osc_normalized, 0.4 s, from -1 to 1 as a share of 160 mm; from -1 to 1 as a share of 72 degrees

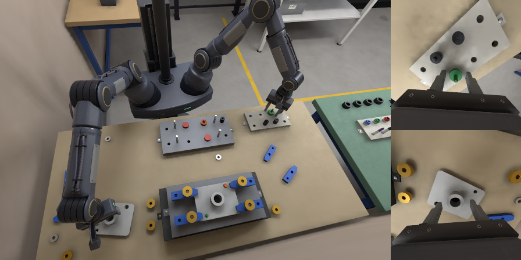R 611 -389 64, 0 0 -100, 14 -99 0, 68. L 370 459 36, 0 0 -100, -80 -60 0, 48. Base. Camera 769 -155 833, -45 21 -87, 34 94 6

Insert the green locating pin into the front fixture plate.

[0.000, 0.000, 0.000, 0.000, 0.000, 0.000, -0.23, 0.002, 0.000, -0.006, -0.001, 0.001, 0.001, 0.85, 0.000, 0.000, 0.000]
